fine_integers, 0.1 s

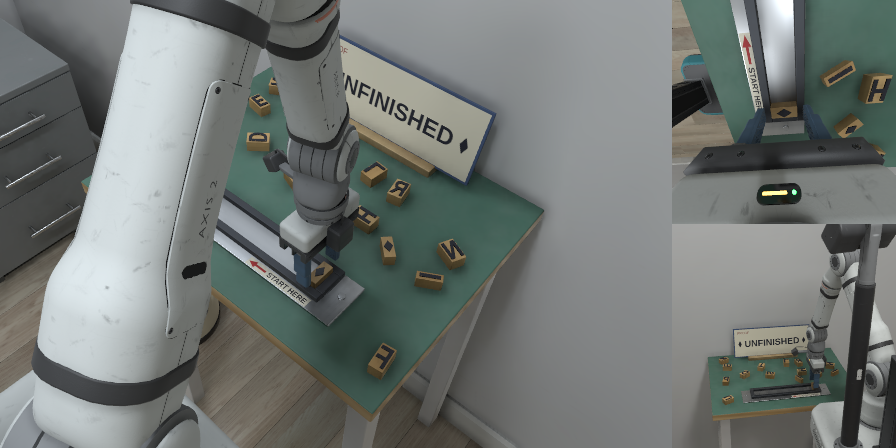R 443 130 43, 0 0 -100, 100 4 0, 54. Camera 36 -217 745, 52 41 -75, 66 -75 5
44311,13038,4317,21792,22597,69,5379

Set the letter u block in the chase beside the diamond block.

43986,15258,5708,20393,23876,63,5379
